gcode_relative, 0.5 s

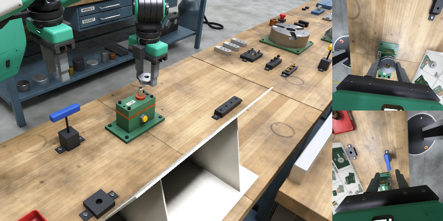R 495 -37 237, 1 3 -100, -97 23 0, 45. L 608 189 153, 0 0 -100, 97 -23 0, 47. Camera 984 -468 580, -34 74 -58, 88 46 7

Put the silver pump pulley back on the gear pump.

T1 G91 G1 X0.1 Y-0.8 Z-0.1
T2 G91 G1 X-3.6 Y-21.9 Z0.9 A0.0 B0.0 C0.0 S37.5
